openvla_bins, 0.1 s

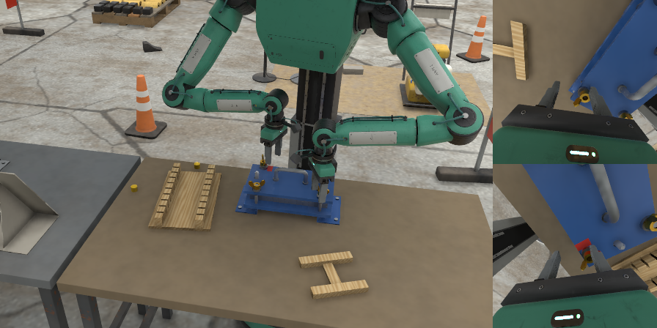R 93 -27 1730, -1 85 53, -52 45 -73, 59. L 225 89 1548, -1 85 53, -20 -52 83, 59. Base. Camera 1879, 1 -85 -53

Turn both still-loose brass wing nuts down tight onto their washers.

119 126 130 128 118 122 139 136 126 131 128 118 121 139 128 128 128
